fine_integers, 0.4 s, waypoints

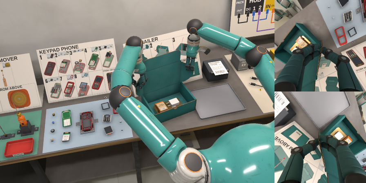R 614 -100 190, -1 0 -100, -72 70 1, 0, tips 0 -8 145, 12 4 145, -12 8 146. L 612 197 190, -2 1 -100, 71 70 -1, 0, tips 0 8 145, 12 -4 145, -12 -7 146. Base. Camera -320 522 1096, 68 -23 -69, -38 -92 -6
61377,-9957,18989,12239,-28885,-97,0,0,-803,14467,1152,423,14478,-1151,820,14600,61199,19745,18971,-12040,-28791,-44,0,0,838,14478,1151,-435,14461,-1152,-717,14589,0,0,0

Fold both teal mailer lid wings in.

60738,-9067,19075,9710,-29802,-230,47,0,1579,13064,1151,-1057,13695,-1152,-1053,13660,60536,18844,19032,-9537,-29705,-26,0,0,-1556,13028,1152,1046,13706,-1151,1129,13653,0,-2,0
